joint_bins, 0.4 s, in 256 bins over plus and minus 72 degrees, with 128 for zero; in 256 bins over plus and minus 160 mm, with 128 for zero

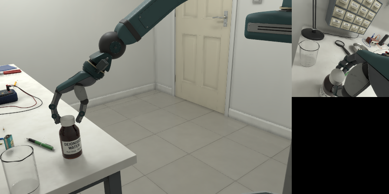R joints -72 82 43 11 29, 272 766 112, -23 24 -94, 64 76 4, 37, tips 9 24 122, 25 77 126, 5 76 124. Torso joints 783. Camera -405 992 417, 76 -55 -34, -60 -80 -4

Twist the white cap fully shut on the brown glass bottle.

127 127 122 138 100 96 131 133 129 128 122 128 129 124 128 128
